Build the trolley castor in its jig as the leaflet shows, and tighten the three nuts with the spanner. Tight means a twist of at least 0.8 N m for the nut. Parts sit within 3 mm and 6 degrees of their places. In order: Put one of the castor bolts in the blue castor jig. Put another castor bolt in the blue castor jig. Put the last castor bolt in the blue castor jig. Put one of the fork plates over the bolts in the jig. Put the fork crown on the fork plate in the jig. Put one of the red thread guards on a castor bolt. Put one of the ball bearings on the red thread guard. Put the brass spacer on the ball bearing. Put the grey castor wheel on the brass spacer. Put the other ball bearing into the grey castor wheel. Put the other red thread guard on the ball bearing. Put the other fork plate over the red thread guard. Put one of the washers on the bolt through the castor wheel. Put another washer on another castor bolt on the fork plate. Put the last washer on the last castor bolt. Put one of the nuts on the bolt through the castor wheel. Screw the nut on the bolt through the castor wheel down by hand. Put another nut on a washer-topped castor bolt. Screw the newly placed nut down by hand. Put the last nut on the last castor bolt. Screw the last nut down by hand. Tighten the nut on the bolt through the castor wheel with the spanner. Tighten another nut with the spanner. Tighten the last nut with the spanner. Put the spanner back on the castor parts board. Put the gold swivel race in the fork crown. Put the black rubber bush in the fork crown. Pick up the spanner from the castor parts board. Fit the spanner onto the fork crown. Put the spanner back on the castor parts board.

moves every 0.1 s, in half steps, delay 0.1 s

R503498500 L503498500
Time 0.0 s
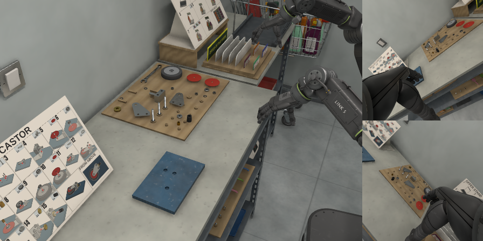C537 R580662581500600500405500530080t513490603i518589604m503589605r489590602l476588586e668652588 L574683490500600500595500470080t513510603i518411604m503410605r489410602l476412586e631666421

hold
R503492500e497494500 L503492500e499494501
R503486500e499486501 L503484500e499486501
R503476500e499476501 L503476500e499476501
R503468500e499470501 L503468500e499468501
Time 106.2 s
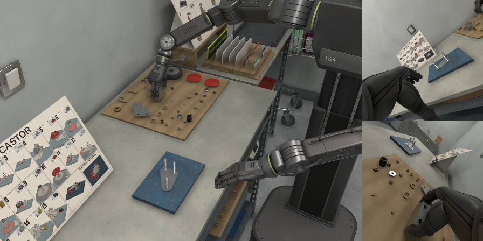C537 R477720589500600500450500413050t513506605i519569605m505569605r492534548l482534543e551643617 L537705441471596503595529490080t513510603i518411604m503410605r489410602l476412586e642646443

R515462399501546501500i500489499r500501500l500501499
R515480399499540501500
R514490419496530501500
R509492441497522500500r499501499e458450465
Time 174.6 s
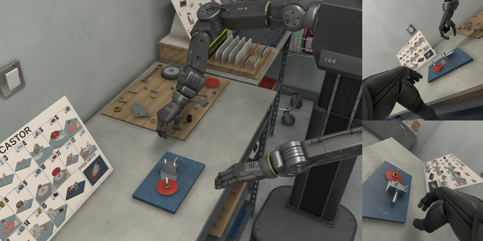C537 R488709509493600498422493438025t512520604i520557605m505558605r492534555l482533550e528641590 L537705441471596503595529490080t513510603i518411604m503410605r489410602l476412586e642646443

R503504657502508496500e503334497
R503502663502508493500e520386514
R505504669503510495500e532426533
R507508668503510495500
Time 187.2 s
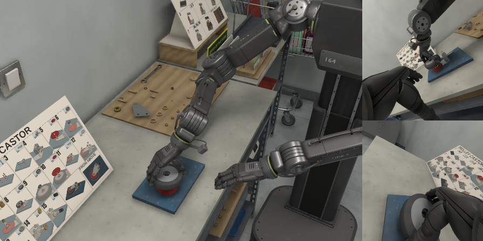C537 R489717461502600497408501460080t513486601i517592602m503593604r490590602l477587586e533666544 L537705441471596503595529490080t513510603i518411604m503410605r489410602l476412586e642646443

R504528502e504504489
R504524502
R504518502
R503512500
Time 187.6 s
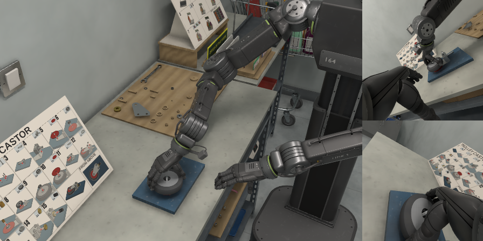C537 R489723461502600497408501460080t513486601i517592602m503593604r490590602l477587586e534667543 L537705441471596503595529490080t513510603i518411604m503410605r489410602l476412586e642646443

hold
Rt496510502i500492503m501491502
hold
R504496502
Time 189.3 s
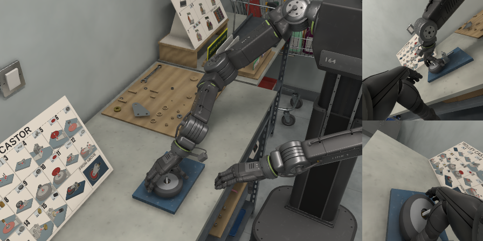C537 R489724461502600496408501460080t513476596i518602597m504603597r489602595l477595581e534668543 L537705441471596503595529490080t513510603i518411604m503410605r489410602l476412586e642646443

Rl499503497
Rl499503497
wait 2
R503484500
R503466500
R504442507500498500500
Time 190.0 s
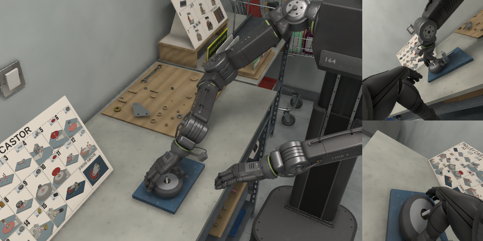C537 R489723461502600497408501460080t512477596i518602596m504603597r489603594l476598578e534668543 L537705441471596503595529490080t513510603i518411604m503410605r489410602l476412586e642646443

R504428520500494500500
R506442558499488499500
R511468600497480497500
R513492630496474496500
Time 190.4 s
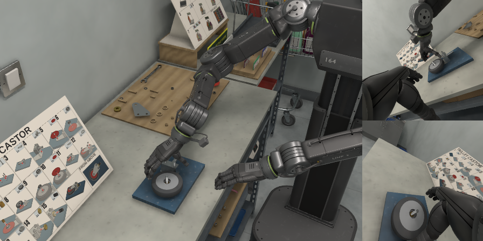C537 R489713466502600496410500456080t512477596i518602596m504603597r489603594l476598578e531664549 L537705441471596503595529490080t513510603i518411604m503410605r489410602l476412586e642646443

R515504641496472496500e484436648
R516508646496470496500
R519510646498470494500
R518510647498470494500
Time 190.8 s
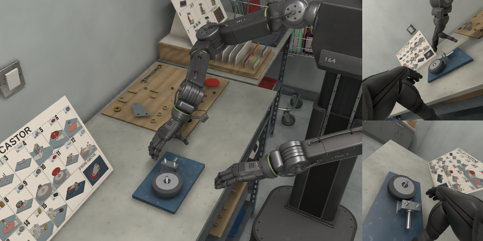C537 R491714491505600494419500441080t512477596i518602596m504603597r489603594l476598578e528654575 L537705441471596503595529489080t513510603i518411604m503410605r489410602l476412586e642646443

R515510647498472494500
R513506648496472496500
R512504650495472494500
R513504648496472493500
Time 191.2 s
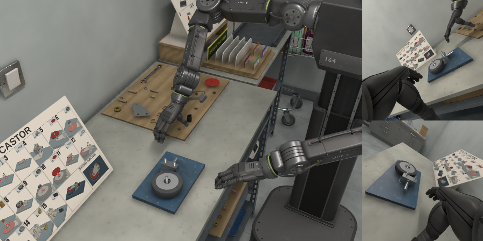C537 R493716516508599493431500428080t512477596i518602596m504603597r489603594l476598578e527631592 L537705441471596503595529490080t513510603i518411604m503410605r489410602l476412586e642646443

R513506648498472494500
R518508647496472496500
R519510643496472496500
R519518630496476496500
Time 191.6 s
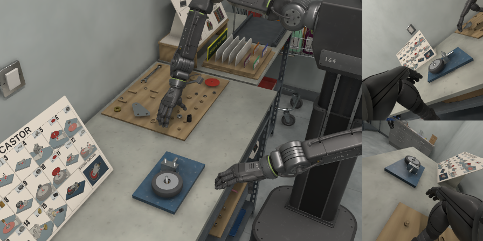C537 R494717541512599492444500417080t512477596i518602596m504603597r489603594l476598578e529614594 L537705441471596503595529490080t513510603i518411604m503410605r489410602l476412586e642646443

R516528609499478496500
R513536572500486497500
R510538542501490499500
R507528517
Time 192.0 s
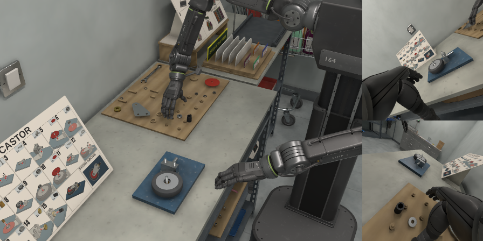C537 R496723558515599492455500411080t512477596i518602596m504603597r489603594l476598578e529613595 L537705441471596503595529490080t513510603i518411604m503410605r489410602l476412586e642646443

hold
R504502502500500500500
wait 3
Rt500501501i499498502m500493502r500499501
Rt502505503i497494504m499471502r500484504l500497503
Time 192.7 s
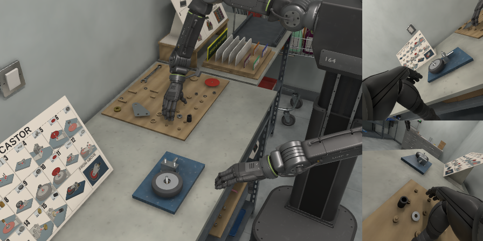C537 R497725559515599492456500410080t512477596i518602596m504603597r489603594l476598578e529616595 L537705441471596503595529490080t513510603i518411604m503410605r489410602l476412586e642646443

Rt500509506i496490506m500444485r500447496l502469511
Rt499511506i497489506m502446468r502437473l505442498
Rt501508505i498492504m503467466r503455459l506443470
Rt501505502r502483467l504469464
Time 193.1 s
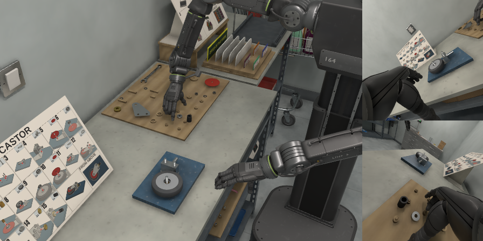C537 R497725559515599492456500410073t512485601i514593602m504548584r489550589l478563589e529616595 L537705441471596503595529490080t513510603i518411604m503410605r489410602l476412586e642646443

Rt500502501
Rm500500497
Rt500505502i500498501l500501496
R504500502t500509500i500492501m500500499
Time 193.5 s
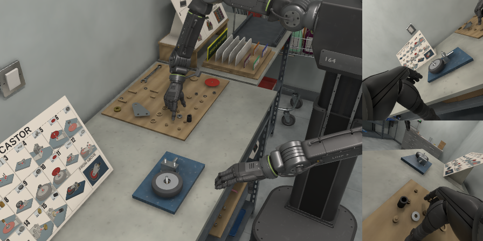C537 R496725559515599492456500410060t513489603i513589604m505537563r492533556l482532553e529616595 L537705441471596503595529490080t513510603i518411604m503410605r489410602l476412586e642646443

R506502500t500511496i500489496
R504504499t500512489i500488491
R504506499t500511487i500489487
R504506499t500511491i500490491
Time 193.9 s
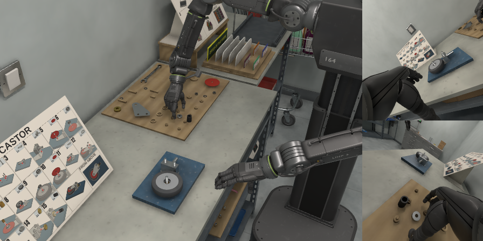C537 R497726559515598492456500410040t513503600i513575601m505537562r491533556l482533550e529617595 L537705441471596503595529490080t513510603i518411604m503410605r489410602l476412586e642646443

R504506499t501511495i501490495
R504504499t500501500i500499500r500501499
R504504499t500510497i501491497m500500498r500500498l500500498
R504504499t500503500i500497500m499500500r500501500l501500500
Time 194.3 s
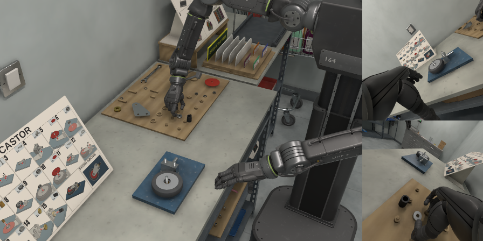C537 R497727559515598492456500410023t514515591i514564592m505537562r491534556l482533550e529618595 L537705441471596503595529490080t513510603i518411604m503410605r489410602l476412586e642646443

R504508499t500505498i501493498m500500499r500500499l501500499
R504514502t500497500i499502501m500500501r500500501l500500501
R504520502t500501500i500498500
R504520502t500499501i499503501
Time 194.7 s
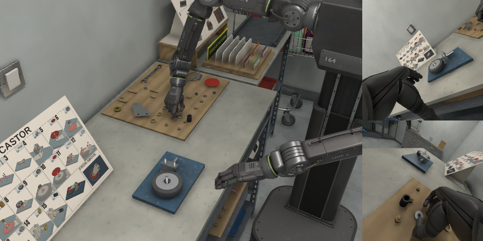C537 R497729559515599492456500410016t513519590i514559590m505537561r492534555l482533550e529620595 L537705441471596503595529490080t513510603i518411604m503410605r489410602l476412586e642646443

R504518499
R503512500
hold
hold
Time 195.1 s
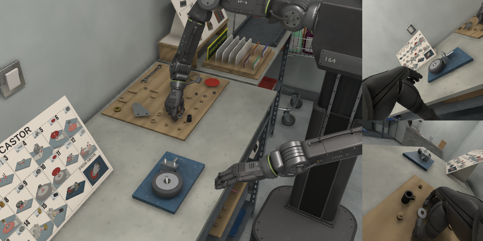C537 R497733559516598492456500410018t513518591i514561591m505537562r492534556l482533550e529623595 L537705441471596503595529490080t513510603i518411604m503410605r489410602l476412586e642646443

hold
Rt501505500i501495500
hold
Ri501495500
Ri500495500
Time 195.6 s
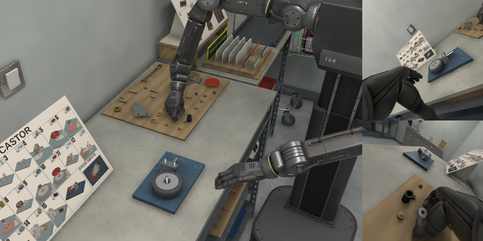C537 R497733559515599492456500410013t514521590i514558591m505537562r492534556l482533550e529624595 L537705441471596503595529490080t513510603i518411604m503410605r489410602l476412586e642646443

Ri500495500
Ri500497500
Rt500500499i500499499r500500499l501500499
R504498502t500503499i501497498m500500498r500500498l501500498
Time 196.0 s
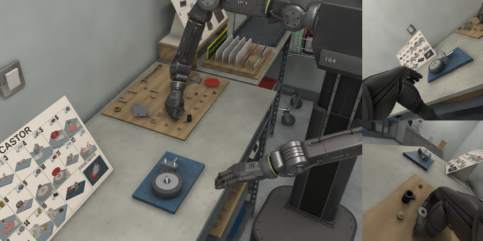C537 R497733559515599492456500410010t514523590i515554592m505537562r492534556l482533550e529624595 L537705441471596503595529490080t513510603i518411604m503410605r489410602l476412586e642646443

R504492502t500504498i501496497m500500497r500500497
R504482502t501505498i501494498l500500498
R504468502500502500500t501505499m500500497r500500498l500500498
R504454502500506500500r500500498
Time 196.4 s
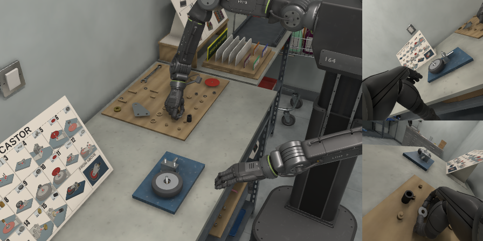C537 R497732559515599492456500410009t514524590i515554591m505537560r492534553l482533548e529622595 L537705441471596503595529490080t513510603i518411604m503410605r489410602l476412586e642646443

R502446485500510500500m500500497r500500498l501500498
R500446457500514500500t500505498r500500498
R496454426500518500500
R493464402500522500500m500500498r500500498l500500498
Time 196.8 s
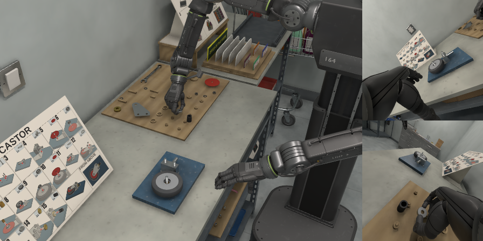C537 R497724556515599492451500413009t515524591i515553591m505537556r492533551l483533546e529614595 L537705441471596503595529490080t513510603i518411604m503410605r489410602l476412586e642646443

R491472388499524501500
R492476379497526500500
R492476371499526499500m500501498r500501499l500501499
R492476363500526500500
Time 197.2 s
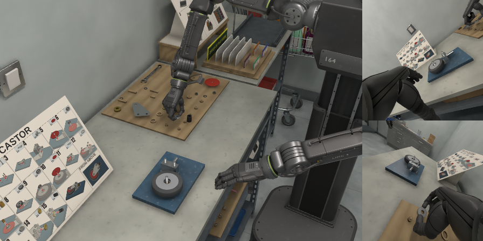C537 R495719537514599490439500421009t515524590i515553591m505537554r492533549l482533544e529616596 L537705441471596503595529490080t513510603i518411604m503410605r489410602l476412586e642646443

R488474356500524503500
R485474356500516503500
R484474354499508501500r500501499l500501499e480592438
R484476352e481590421
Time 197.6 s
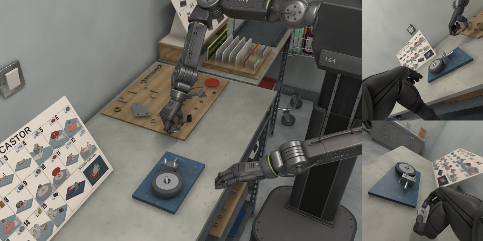C537 R493715512512599488429500430009t515524591i515553591m505538553r492534548l482534543e527629591 L537705441471596503595529490080t513510603i518411604m503410605r489410602l476412586e642646443

R484476352
R488476356
R490480368r499501500
R492484382
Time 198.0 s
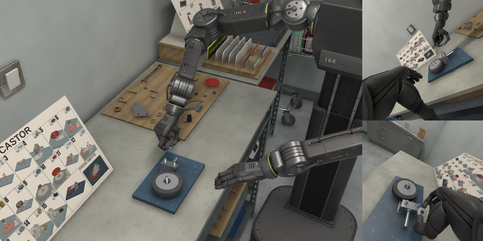C537 R490711486513598488428501431009t515524591i515553591m505538553r492535547l482535543e524644576 L537705441471596503595529490080t513510603i518411604m503410605r489410602l476412586e642646443

R492496400
R495512419
R497526439
R499536463
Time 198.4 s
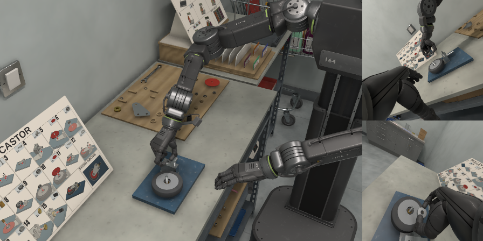C537 R488710467513598488428501431009t515524591i515553591m505538553r491536547l482535543e524652559 L537705441471596503595529490080t513510603i518411604m503410605r489410602l476412586e642646443

R501536483
R501524499
R503510503
hold
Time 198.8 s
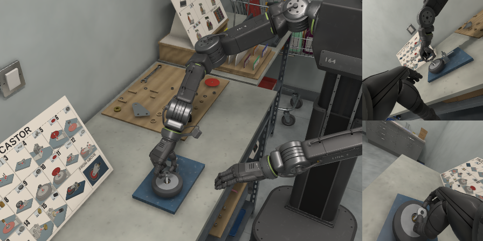C537 R488716462513598487428500431009t515524591i515553591m505538553r491536547l482535543e526655553 L537705441471596503595529490080t513510603i518411604m503410605r489410602l476412586e642646443

hold
hold
hold
hold
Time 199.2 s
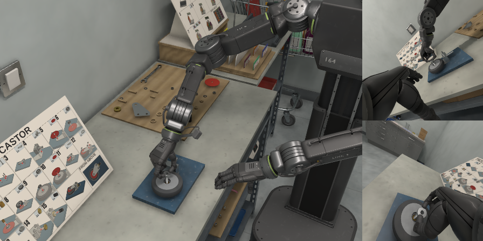C537 R488716462512598487428500431009t515524591i515553591m505538553r491536547l482535543e526656553 L537705441471596503595529490080t513510603i518411604m503410605r489410602l476412586e642646443

hold
R500498500503500492500
R500500500505500482500
R499500499509500474500
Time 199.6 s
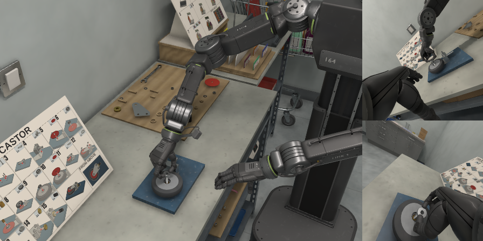C537 R488716462513598488428501431009t515524591i515553591m505538553r491536547l482535543e526656553 L537705441471596503595529490080t513510603i518411604m503410605r489410602l476412586e642646443

R500500497509500474500
R501498499505500482500
hold
hold
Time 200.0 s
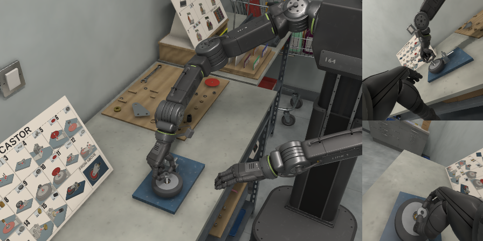C537 R488717462528596493429515431009t515524591i515553591m505538553r491536547l482535543e526655547 L537705441471596503595529490080t513510603i518411604m503410605r489410602l476412586e642646443

hold
hold
hold
hold
R504496499
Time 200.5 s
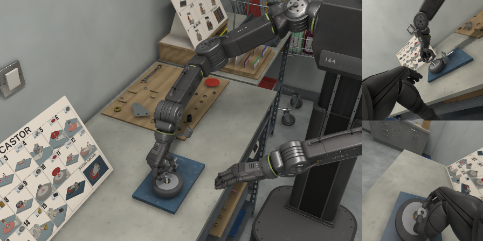C537 R488717462529596493429516431009t515524591i515553591m505538553r491536547l482535543e526655547 L537705441471596503595529490080t513510603i518411604m503410605r489410602l476412586e642646443

hold
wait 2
R506500500
R506504500
R504506502
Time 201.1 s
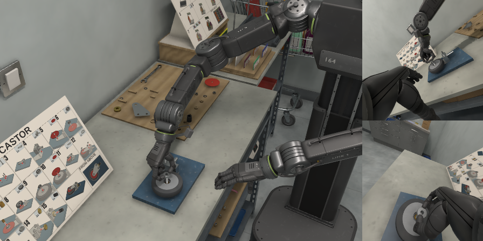C537 R488717462528596493429516431009t515524591i515553591m505538553r491536547l482535543e526655547 L537705441471596503595529490080t513510603i518411604m503410605r489410602l476412586e642646443

R503508500
R503508500
R503510500
R503514500
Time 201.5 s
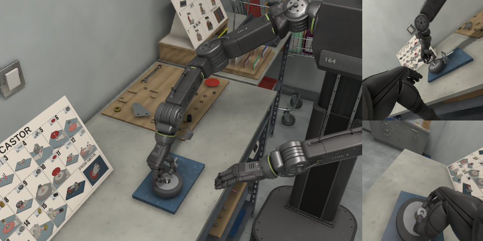C537 R488718462529596493429516431009t515524591i515553591m505538553r491536547l482535543e527656546 L537705441471596503595529490080t513510603i518411604m503410605r489410602l476412586e642646443

R503516500
R504514499t500506497i501495499
R504512502
hold
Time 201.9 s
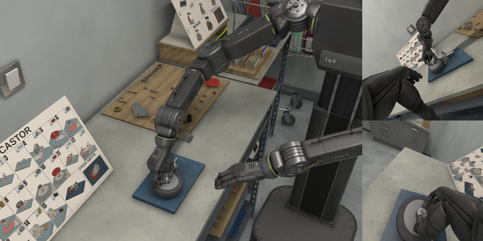C537 R488721462529596493429516431009t514524591i515553592m505538553r491536547l482535543e527657545 L537705441471596503595529490080t513510603i518411604m503410605r489410602l476412586e642646443

hold
hold
R504498499
hold
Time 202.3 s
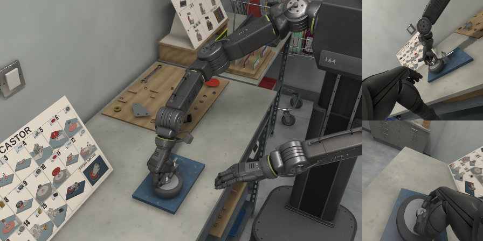C537 R488722462528596493429516431009t514524591i515553592m505538553r491536547l482535543e528658545 L537705441471596503595529490080t513510603i518411604m503410605r489410602l476412586e642646443

Rt500504498i500496498
Rt500501499i500499499
Rt500499500i500501500
Rt500498500i500501500
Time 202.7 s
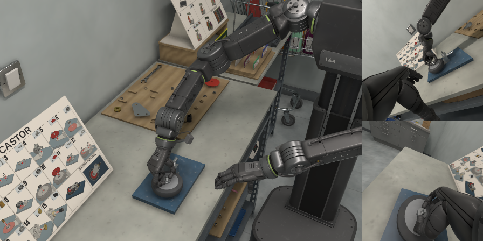C537 R488722462528596493429516431009t514524591i515554592m505538553r491536547l482535543e528658545 L537705441471596503595529490080t513510603i518411604m503410605r489410602l476412586e642646443

Rt500497500i500502500
Rt500497500i500503500
Rt500495500i500507500m500499502r500500501l500499501
Rt500497500i499506500m500499506r500500503l500498504
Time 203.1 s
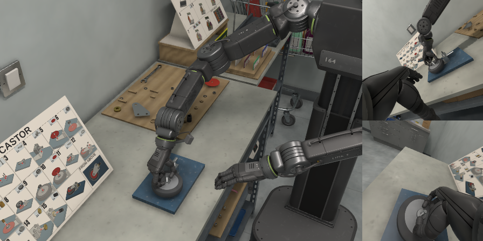C537 R488722461528596493429516431014t514520591i515556592m505538553r491536547l482535543e528658545 L537705441471596503595529490080t513510603i518411604m503410605r489410602l476412586e642646443

Rt500499500i499505500m500499506r500499503l500499503
Rm500500505r500498506l501498505
Rm500500504l500499504
Ri499501500r500499504
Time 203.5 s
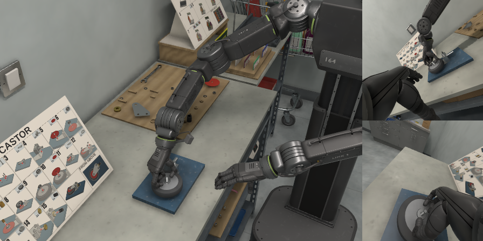C537 R488722461528596493429516431018t514518591i514561592m505536560r491534553l482533548e528658545 L537705441471596503595529490080t513510603i518411604m503410605r489410602l476412586e642646443

Rm500500502l500500501
Ri499500500l501500501
hold
hold
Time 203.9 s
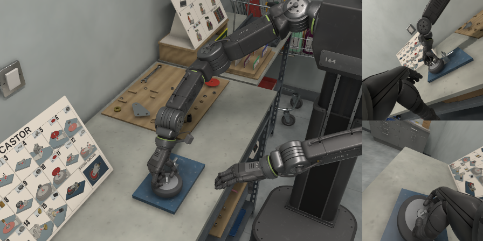C537 R488722461528596493429516431018t514518591i514561591m505536562r491534555l482532550e528658545 L537705441471596503595529490080t513510603i518411604m503410605r489410602l476412586e642646443

R504480502
R504460504500502500500e490480509
R510446520500508500500i500499500e482472534
R517444544500516503500
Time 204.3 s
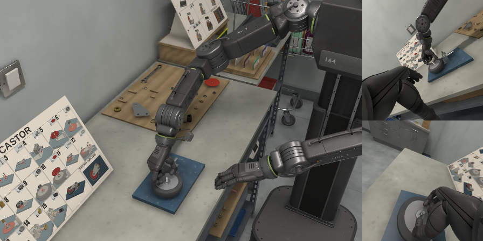C537 R488718462528596492429516432018t514518591i514561592m505536562r491534555l482533550e527656546 L537705441471596503595529490080t513510603i518411604m503410605r489410602l476412586e642646443

R532462584501524504500
R541480619502532506500
R545494639504538504500
R546500646504540504500
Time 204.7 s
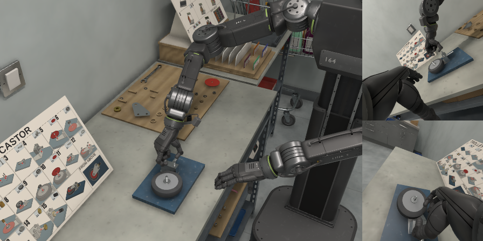C537 R493713477523597489418513444017t514518591i514560592m505536562r491534555l482533550e524650563 L537705441471596503595529489080t513510603i518411604m503410605r489410602l476412586e642646443

R546504646505540506500
R546504646505540506500
R545504647507540505500
R546502649505542503500
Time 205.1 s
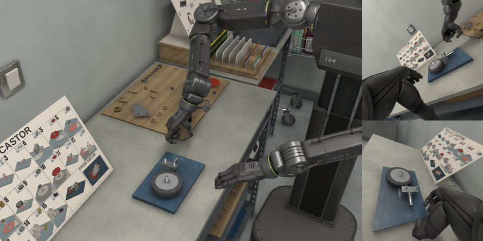C537 R500713502516598486406511466017t514518591i514560592m505536562r491534555l482533550e525639584 L537705441471596503595529490080t513510603i518411604m503410605r489410602l476412586e642646443

R547500650505542503500
R549500649507542505500
R550502648508540503500e522420534
R550504650508540503500e525430531
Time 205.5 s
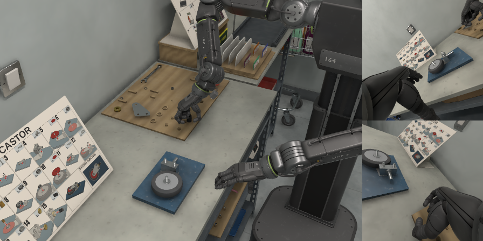C537 R507714529510599486401508491017t514518591i514560592m505536562r491534555l482533550e528622594 L537705441471596503595529490080t513510603i518411604m503410605r489410602l476412586e642646443

R550502650508542503500e525436526
R549502652508542503500
R549502652510542502500
R549502649510542502500
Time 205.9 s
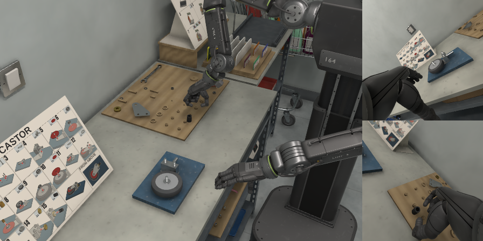C537 R515714555504599488402506516017t514518591i514560592m505536562r491534555l482533550e533610599 L537705441471596503595529490080t513510603i518411604m503410605r489410602l476412586e642646443

R547502650508542501500
R544504650508542501500
R543504651510542499500e527478524
R544502650511542501500e539488541
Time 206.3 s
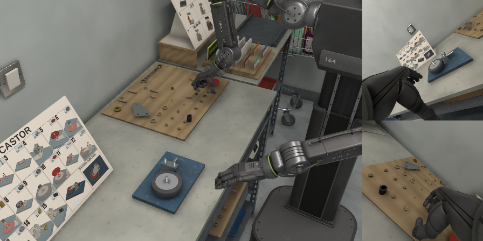C537 R522715581501600492409504541017t514518591i514560592m505536562r491534555l482533550e536602602 L537705441471596503595529490080t513510603i518411604m503410605r489410602l476412586e642646443

R544502650510542499500e551494551
R545504647510540499500e557494556
R543508633509536498500e558502553
R537514611507532499500e548510546
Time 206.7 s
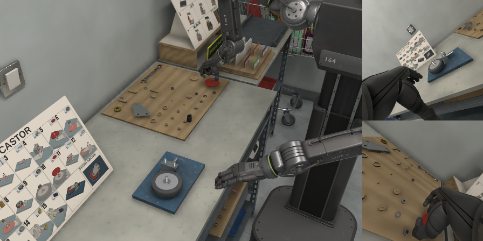C537 R529716607499600497422502562017t514518591i514560592m505536562r491534555l482533550e544600610 L537705441471596503595529490080t513510603i518411604m503410605r489410602l476412586e642646443

R526524578506524498500e529522533
R515530548504514499500e513532521
R509524522e501524510
R505512509e497512503
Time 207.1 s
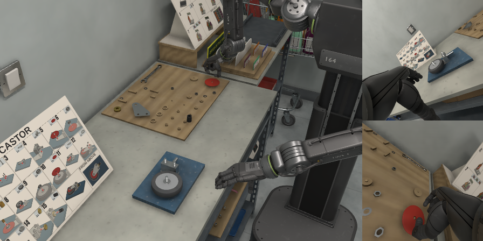C537 R533720620500600500430500572017t514518591i514560592m505536562r491534555l482533550e551603617 L537705441471596503595529490080t513510603i518411604m503410605r489410602l476412586e642647443

R504502504e497502500
Re500502500
hold
hold
